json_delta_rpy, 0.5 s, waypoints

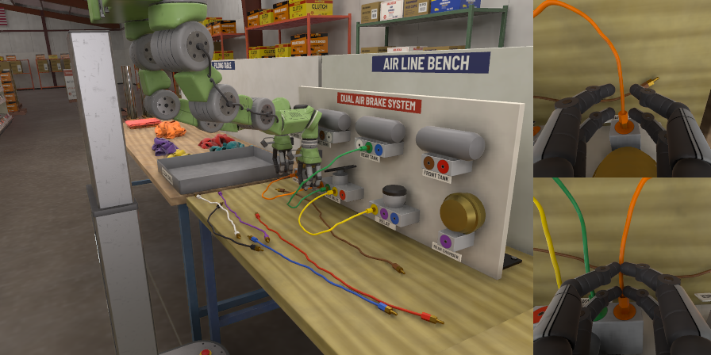R 576 40 892, -3 0 -100, 3 100 0, 0, tips 19 -9 145, 18 6 144, -18 8 145, -18 -8 145. L 568 224 912, 1 0 -100, 12 99 0, 18, tips 19 17 147, 18 -17 147, -18 -17 147, -18 17 147. Base. Camera -194 -1197 1360, 42 86 -28, 89 -45 -4

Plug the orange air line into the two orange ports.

{"right": {"position": {"x": -3.5, "y": 0.8, "z": 0.6}, "rotation": {"roll": 0.1, "pitch": -0.4, "yaw": -0.1}, "thumb": {"thumb_x": 0.0, "thumb_y": 19.6, "thumb_z": -10.9}, "index": {"index_x": 0.0, "index_y": -25.5, "index_z": -16.5}, "middle": {"middle_x": 0.0, "middle_y": -28.3, "middle_z": -17.4}, "ring": {"ring_x": 0.0, "ring_y": 28.2, "ring_z": -17.3}}, "left": {"position": {"x": 0.5, "y": -0.4, "z": -0.3}, "grip": 0.15, "thumb": {"thumb_x": 0.0, "thumb_y": -0.5, "thumb_z": -0.6}, "index": {"index_x": 0.0, "index_y": 0.0, "index_z": -0.6}, "middle": {"middle_x": 0.0, "middle_y": 0.1, "middle_z": 0.0}, "ring": {"ring_x": 0.0, "ring_y": 0.7, "ring_z": 0.0}}, "base": {"forward": 0.6, "left": 0.0, "turn_left": 0.0}}
